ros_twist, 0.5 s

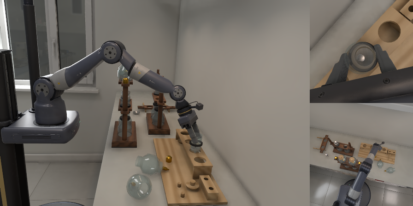R 750 -195 957, 42 -26 -87, -52 -86 0, 49. Base. Camera 438 -1151 1399, 11 95 -28, 99 -10 5

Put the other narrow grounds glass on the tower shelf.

twist: {linear: {x: -0.016, y: 0.019, z: 0.166}, angular: {x: 0.00, y: 0.00, z: -0.02}}
gripper: {position: 0.040}
cmd_vel: {linear: {x: 0.000, y: 0.000}, angular: {z: 0.000}}
